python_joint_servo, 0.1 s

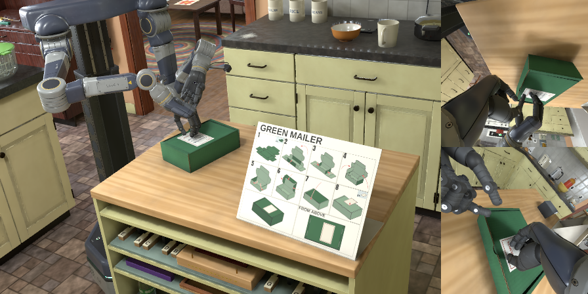R joints 22 76 -89 85 64 -54 20, 532 33 83, 0 1 -100, 68 73 1, 15, tips 15 32 124, 21 62 125, 4 62 125, -12 63 121, -27 65 109. L joints 13 16 -2 117 48 -105 165, 467 113 145, 74 -66 -14, 35 20 91, 4, tips 15 -33 124, 15 -61 126, 6 -43 75, -10 -41 66, -21 -39 59. Torso joints 601. Base. Camera 1991 -818 885, -74 49 -46, 59 80 -9
right.servo_j([0.384, 1.326, -1.559, 1.481, 1.117, -0.934, 0.349])
right.gripper.move(0.015)
right.move_thumb(0.015, 0.032, 0.124)
right.move_index(0.021, 0.062, 0.125)
right.move_middle(0.004, 0.062, 0.125)
right.move_ring(-0.012, 0.063, 0.121)
right.move_little(-0.027, 0.065, 0.109)
left.servo_j([0.225, 0.271, -0.038, 2.044, 0.833, -1.835, 2.873])
left.gripper.move(0.004)
left.move_thumb(0.015, -0.033, 0.124)
left.move_index(0.015, -0.061, 0.126)
left.move_middle(0.006, -0.043, 0.075)
left.move_ring(-0.010, -0.041, 0.066)
left.move_little(-0.021, -0.039, 0.059)
torso.move(0.601)
base.move(0.000, 0.000, 0.000)

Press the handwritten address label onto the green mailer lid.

right.servo_j([0.386, 1.355, -1.531, 1.496, 1.146, -0.971, 0.346])
right.gripper.move(0.016)
right.move_thumb(0.015, 0.031, 0.124)
left.servo_j([0.225, 0.271, -0.038, 2.045, 0.833, -1.835, 2.873])
